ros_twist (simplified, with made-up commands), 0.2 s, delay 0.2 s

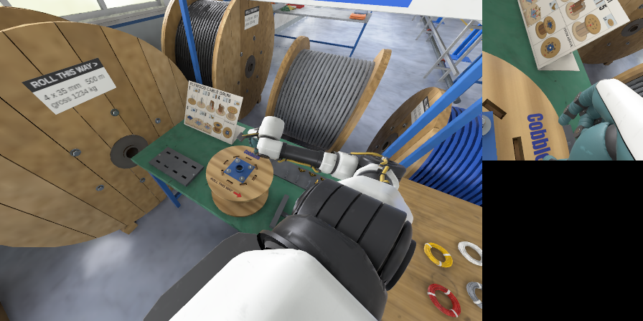R 398 -433 1000, 0 1 -100, 91 -41 0, 24, tips 15 19 125, 15 74 125, 6 43 74, -10 41 66, -21 38 59. Base. Head -41 51. Camera 47 -56 1546, 47 -41 -78, -66 -76 0

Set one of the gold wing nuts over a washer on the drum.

twist: {linear: {x: -0.076, y: -0.200, z: -0.111}, angular: {x: 0.00, y: -0.04, z: -0.90}}
gripper: {position: 0.015}
thumb: {thumb_x: 0.000, thumb_y: 0.008, thumb_z: -0.003}
index: {index_x: 0.000, index_y: -0.025, index_z: -0.004}
middle: {middle_x: 0.000, middle_y: 0.000, middle_z: 0.000}
ring: {ring_x: 0.000, ring_y: 0.000, ring_z: 0.000}
little: {little_x: -0.001, little_y: 0.005, little_z: -0.002}
cmd_vel: {linear: {x: 0.000, y: 0.000}, angular: {z: 0.00}}
head: {pan: 0.00, tilt: 0.00}
